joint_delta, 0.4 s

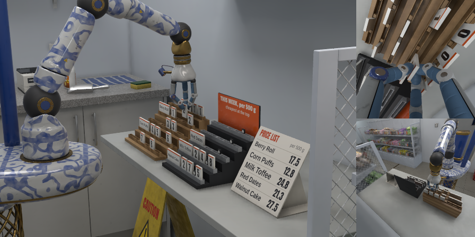R joints -14 25 6 91 -3 61 4, 533 157 164, 6 2 -100, 96 28 6, 0, tips 0 -12 145, 5 3 146, -5 4 145. Torso joints 535. Base. Camera 193 -1664 571, 16 96 -24, 98 -17 -2

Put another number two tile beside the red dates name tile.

R562468488475511563421537t500528480i467481467m532481467 B500500500
